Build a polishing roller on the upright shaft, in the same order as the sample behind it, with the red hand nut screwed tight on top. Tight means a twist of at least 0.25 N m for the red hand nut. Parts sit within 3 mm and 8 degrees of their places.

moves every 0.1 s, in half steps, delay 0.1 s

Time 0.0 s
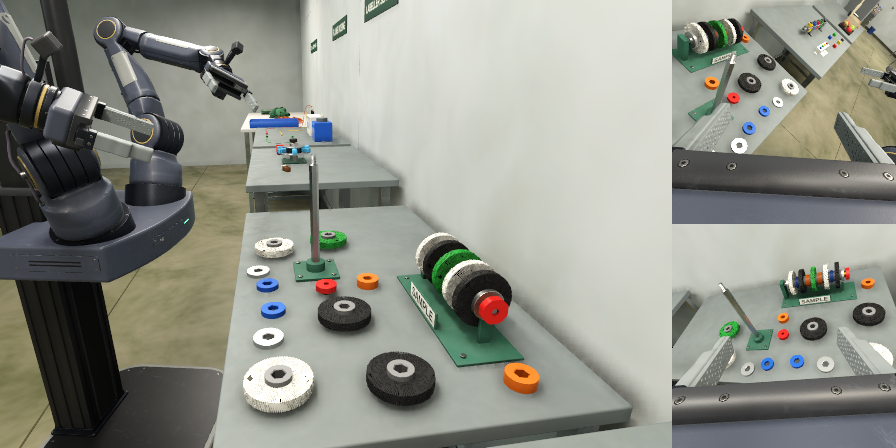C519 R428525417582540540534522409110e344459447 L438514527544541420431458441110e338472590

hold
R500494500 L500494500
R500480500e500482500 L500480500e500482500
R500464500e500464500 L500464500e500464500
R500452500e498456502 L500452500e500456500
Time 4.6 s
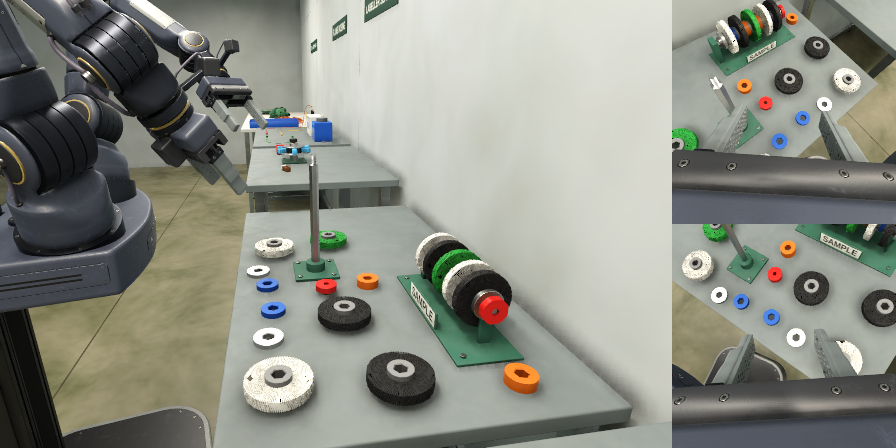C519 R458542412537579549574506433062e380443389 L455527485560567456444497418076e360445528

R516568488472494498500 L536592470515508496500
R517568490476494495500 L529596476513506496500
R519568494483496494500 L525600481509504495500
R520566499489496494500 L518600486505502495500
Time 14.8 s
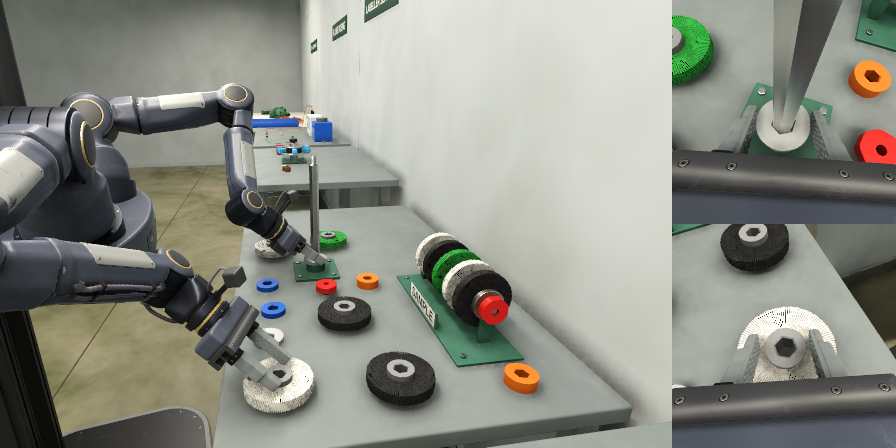C519 R480611387575565490486500401044e417536326 L489610498569566530540500408057e434519536

R498498502500500500490
R497484504500500500490 L488490498
R499458506500500500490 L469480492
R501432520500496500500 L448464497498500502494
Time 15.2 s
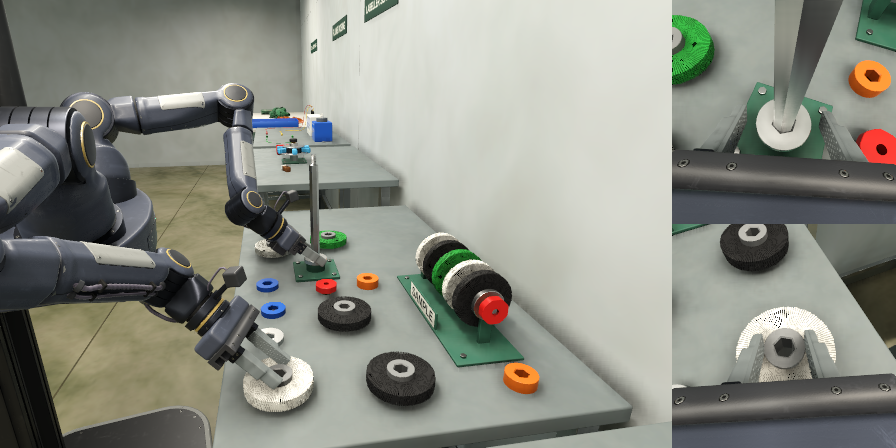C519 R480610387575566490486500401042e417536326 L488609498569566530540500408076e434518536

R502416543500488500500 L432452513497500508500
R502412563500480500500 L432450540496500512500
R504416577500476498500 L439452563494502513500
R505422581500476498500 L449458578494502511500
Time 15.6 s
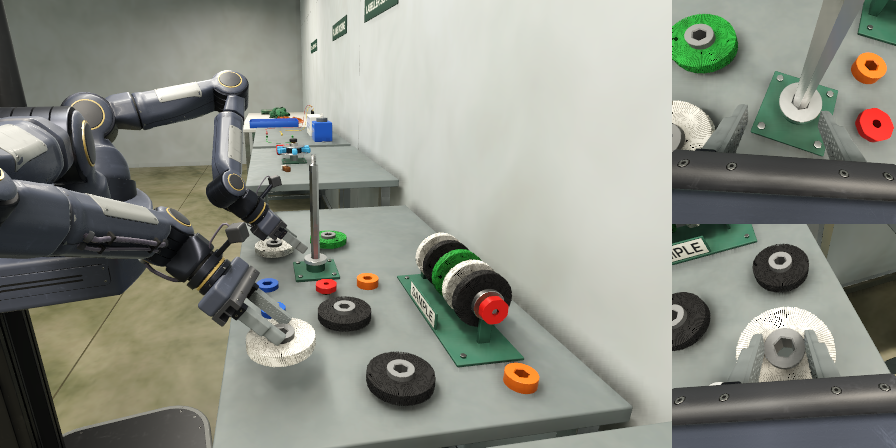C519 R481593395575566496495500400042e424522328 L476600501566569529540500408070e429509543

R505424583500476500500 L457462583497502508500
R505424583500474500500 L461462586500502500500
R505424585500474500500 L460462592503502492500
R505426583500476498500 L462470590506504487500
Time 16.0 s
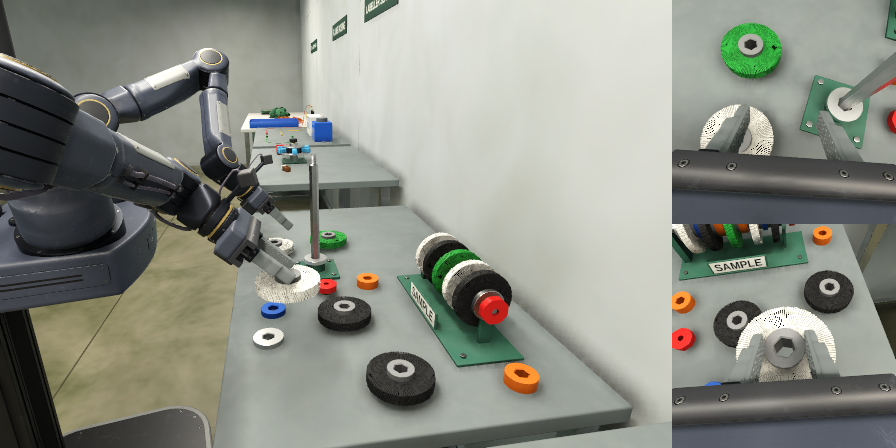C519 R482577413575566510513500401042e435508335 L467591518563573526538500408070e413495557

R505424583500474498500 L464480590506504483500
R505424581500474500500e510430544 L470500573506502485500
R505424583500474500500 L480524544
R505424583500474500500 L492530517
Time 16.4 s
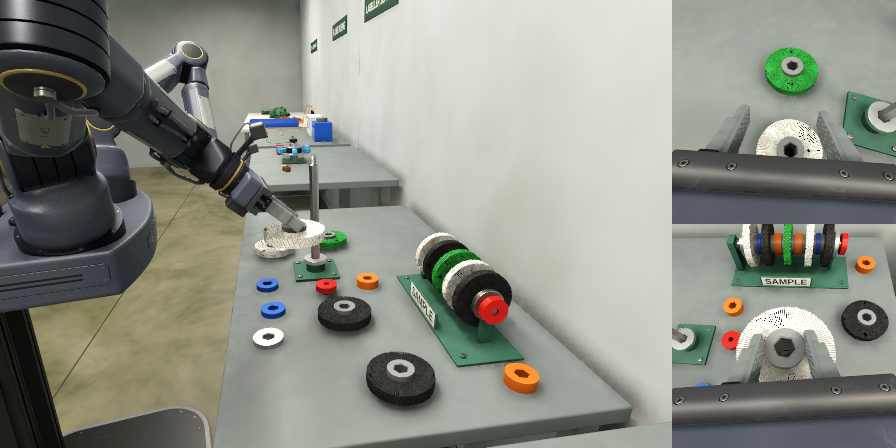C519 R484563428572566522529500404042e441491345 L460587535570566527536500407070e396491568

R504426581500476500500 L497516506
R503426583502476498500
R505430587502474498500e513472538
R504440589500474500500e527486542
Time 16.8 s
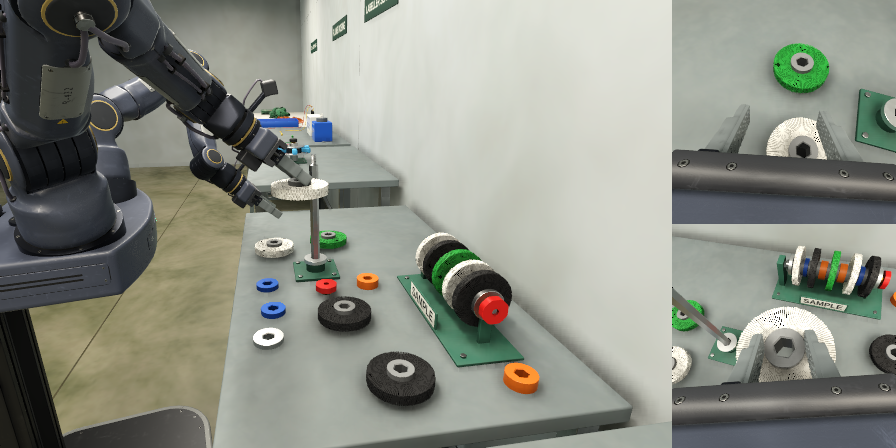C519 R485545449566566537549500413042e441478355 L458592539571565528536500407070e395496571

R506448596500474500500e540496550 L498498498
R505458603500472500500e551508557
R504470605502472500500e556518562
R504480607502474500500e562526569
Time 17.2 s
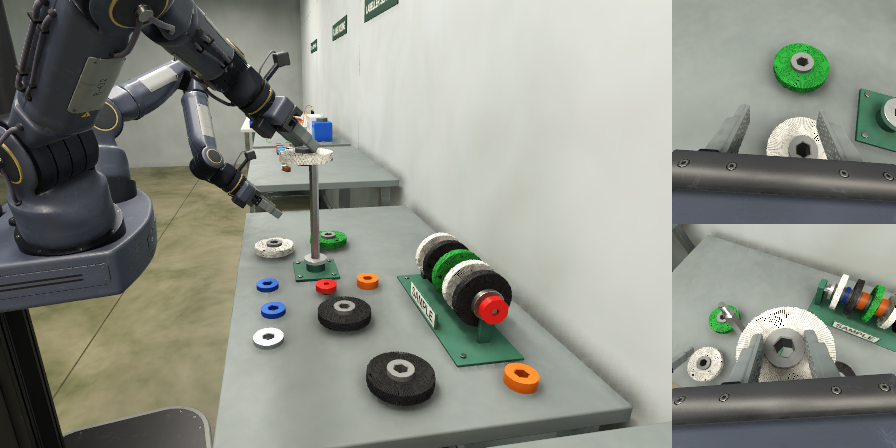C519 R487534470557566549565500424042e449477365 L458592539571565528536500407070e395496571

R504492605500476498500e559530574
R504498593500478498500e549530569
R503500573500482500500e537526555
R500500544500490500500
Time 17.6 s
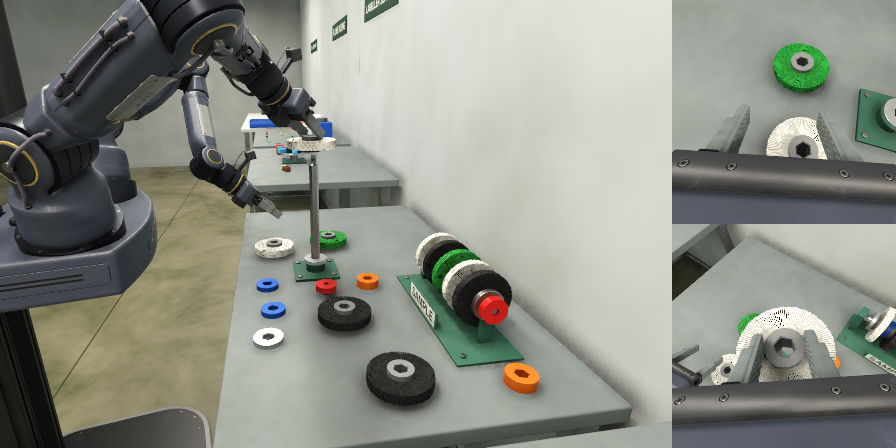C519 R488532493547566559578500438042e462483381 L458592539571565528536500407070e395496571

hold
hold
R499498496502500500500
hold
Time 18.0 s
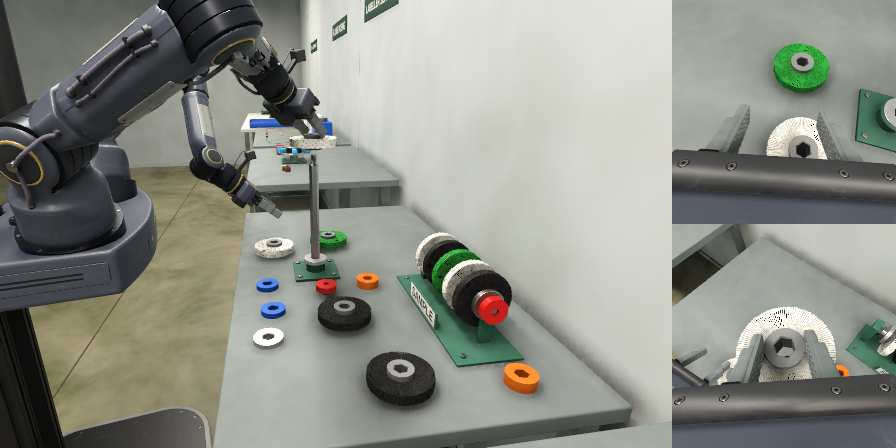C519 R489532499544566561581500441042e464484386 L458592539571565528536500407070e395496571

hold
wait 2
R499498496
hold
hold
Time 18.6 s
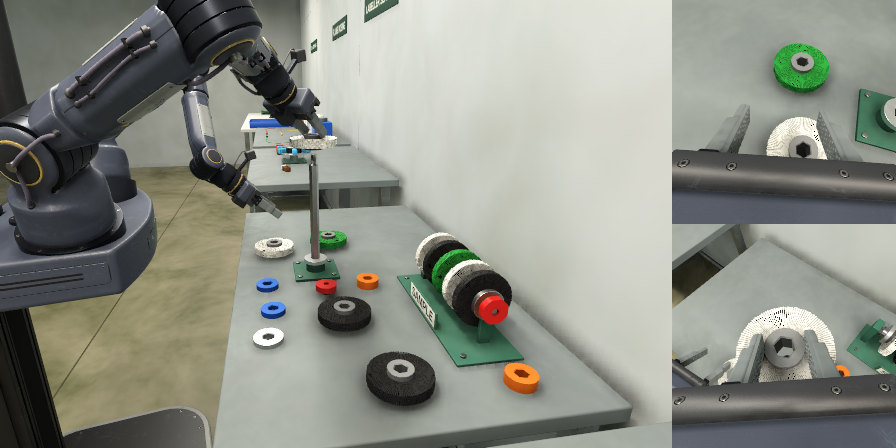C519 R489532499544566561581500441042e464485385 L458592539571565528536500407070e395496571

hold
R498514498
R496530497500502500500
R496540497
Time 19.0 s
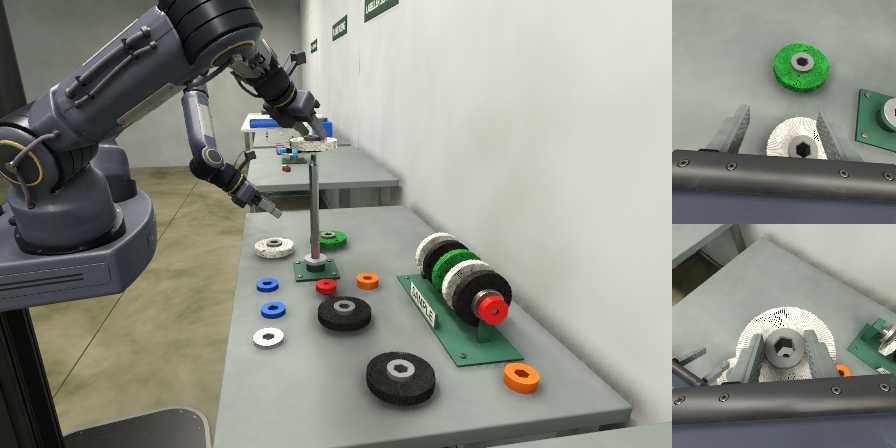C519 R489534499544566561581500441042e464485385 L458592539571565528536500407070e395496571

R498540500
R498542498
R498548498e515532506
R498564498e521548507
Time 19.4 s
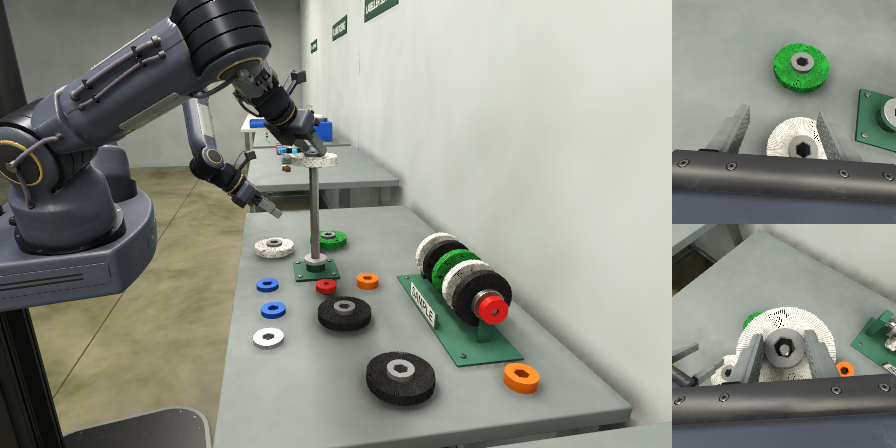C519 R489544499545566561580500441042e467489386 L458592539571565528536500407070e395496571

R498580498e525560509
R500594498e527572510
R498596498e525578509
R498598498e521584509
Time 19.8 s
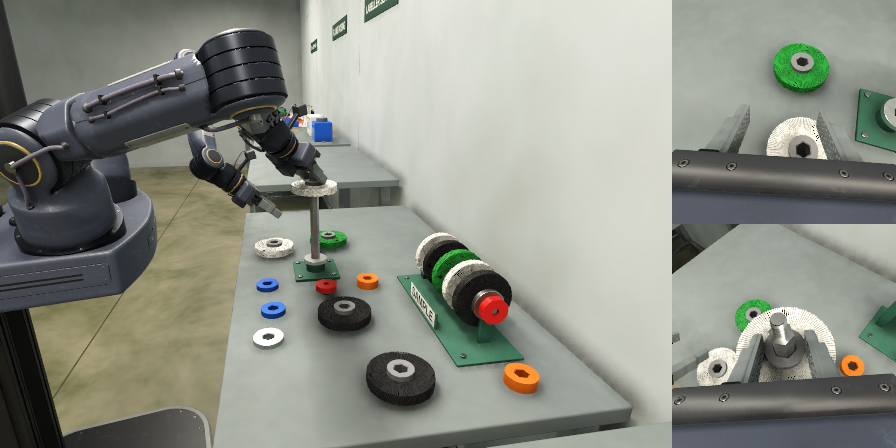C519 R489562499544566561581500441042e472501388 L458592539571565528536500407070e395496571

R498600498
R498600498
R498594498
R498590498
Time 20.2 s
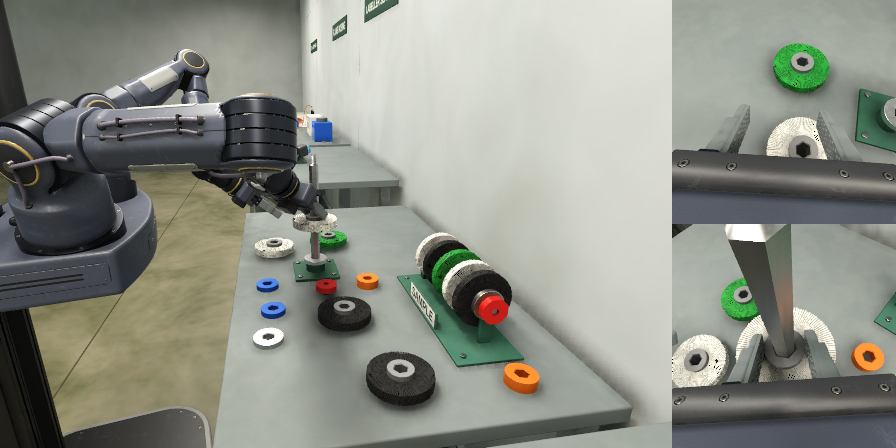C519 R489584499545566561580500441042e475519389 L458592539571565528536500407070e395496571

R498578498
R500560498
R500538498
R498516498
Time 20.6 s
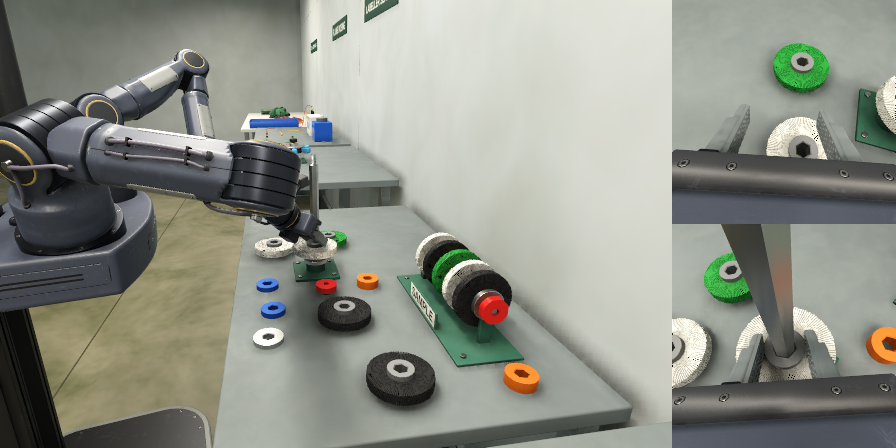C519 R489599499545566561581500441042e475534390 L458592539571565528536500407070e395496571

hold
hold
hold
R500498500500500500520 L502506470500510500500
R497496496 L504512438500518500500
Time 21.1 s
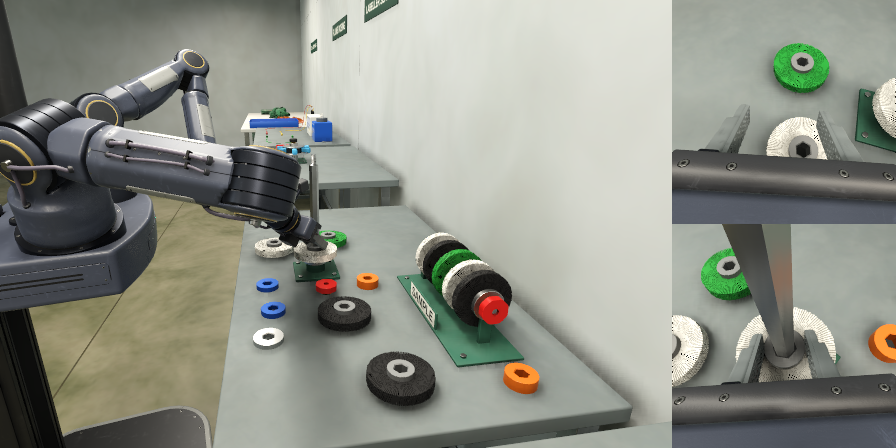C519 R489601498545566561580500441042e475536390 L458592539571565528536500407070e395496571

R487484478 L506520410500524500500
R479474457500502498500 L506524392500530500500
R478468422498506500500 L505522384500532500500
R492470406500512500500e478482419 L506524380500532500500e570544459
